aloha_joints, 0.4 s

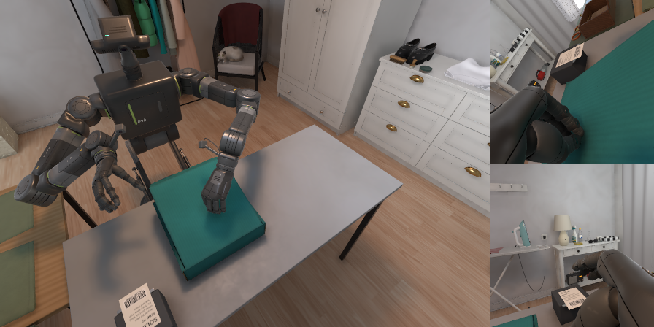R joints 58 49 -42 139 4 -89 104, 527 -192 238, 75 33 -56, 63 -61 48, 96, tips 15 -12 123, 21 105 124, 4 106 125, -13 106 122, -28 104 102. L joints 97 25 -81 72 97 -54 -16, 634 16 133, 7 -12 -99, -50 86 -14, 0, tips 14 -45 123, 22 -51 125, 4 -50 125, -13 -51 122, -28 -52 110. Torso joints 190. Base. Camera 1069 -138 782, -59 38 -71, 56 83 -1
[1.687, 0.433, -1.406, 1.260, 1.690, -0.935, -0.279, 0.00, 0.014, -0.045, 0.123, 0.022, -0.051, 0.125, 0.004, -0.050, 0.125, -0.013, -0.051, 0.122, -0.028, -0.052, 0.110, 1.018, 0.848, -0.740, 2.433, 0.076, -1.559, 1.813, 1.00, 0.015, -0.012, 0.123, 0.021, 0.105, 0.124, 0.004, 0.106, 0.125, -0.013, 0.106, 0.122, -0.028, 0.104, 0.102, 0.190, 0.000, 0.000, 0.000]

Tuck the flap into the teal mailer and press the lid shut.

[1.687, 0.434, -1.406, 1.261, 1.690, -0.935, -0.278, 0.00, 0.016, -0.053, 0.120, 0.021, -0.044, 0.123, 0.004, -0.047, 0.124, -0.013, -0.052, 0.122, -0.028, -0.052, 0.110, 1.211, 0.760, -0.825, 2.408, 0.244, -1.662, 1.583, 1.00, 0.015, -0.012, 0.123, 0.021, 0.106, 0.124, 0.004, 0.106, 0.125, -0.013, 0.106, 0.122, -0.028, 0.105, 0.102, 0.190, 0.000, 0.000, 0.000]
